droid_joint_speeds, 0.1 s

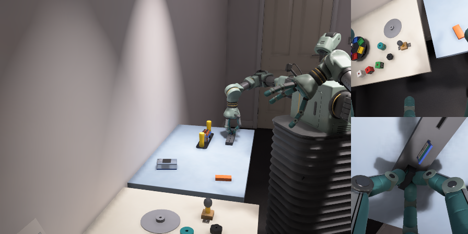R joints 101 97 -112 130 -129 98 -147, 273 -457 834, 0 0 -100, 87 -50 0, 10, tips 0 -15 146, 9 7 145, -10 7 145. L joints 99 64 -45 140 -129 117 -72, 412 245 1177, 74 -23 -63, -31 -95 -2, 142, tips 0 82 147, 71 -41 147, -71 -41 147. Torso joints 304. Base. Camera 1034 1256 1483, -23 -93 -29, -97 24 -1

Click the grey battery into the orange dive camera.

[0.09, 0.01, 0.30, 0.04, 0.05, 0.42, -0.20, 1.00, 0.000, 0.000, 0.000, 0.000, 0.000, 0.000, 0.000, 0.000, 0.000, 0.00, 0.00, 0.00, 0.00, 0.00, 0.00, 0.00, 0.00, 0.000, 0.000, 0.000, 0.000, 0.000, 0.000, 0.000, 0.000, 0.000, 0.000, 0.000, 0.000, 0.00]
